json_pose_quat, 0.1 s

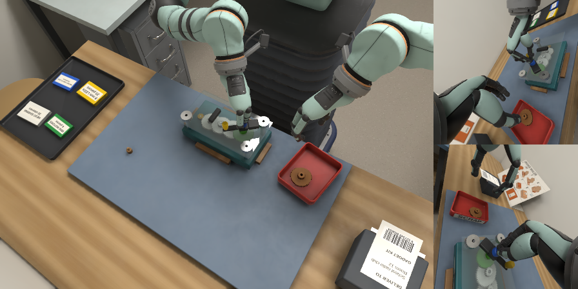R 395 51 952, 0 0 -100, 76 65 0, 0, tips 12 35 105, 18 41 105, 3 44 105. L 367 192 990, 0 0 -100, -88 48 0, 40, tips 13 -13 105, 18 -65 105, 3 -65 105. Base. Camera 738 277 1558, -37 -34 -86, -55 83 -10
{"right": {"position": [0.395, 0.051, 0.952], "rotation": [0.000, -0.421, -0.907, 0.001], "gripper": 0.000, "thumb": [0.012, 0.035, 0.105], "index": [0.018, 0.041, 0.105], "middle": [0.003, 0.044, 0.105]}, "left": {"position": [0.367, 0.192, 0.990], "rotation": [0.001, 0.512, -0.859, 0.002], "gripper": 0.040, "thumb": [0.013, -0.013, 0.105], "index": [0.018, -0.065, 0.105], "middle": [0.003, -0.065, 0.105]}, "base": [0.000, 0.000, 0.000]}

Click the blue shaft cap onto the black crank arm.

{"right": {"position": [0.396, 0.050, 0.954], "rotation": [0.000, -0.423, -0.906, 0.001], "thumb": [0.013, 0.042, 0.102], "index": [0.017, 0.038, 0.104], "middle": [0.003, 0.045, 0.105]}, "left": {"position": [0.368, 0.193, 0.990], "rotation": [0.001, 0.512, -0.859, 0.001], "gripper": 0.041, "index": [0.018, -0.066, 0.105]}}
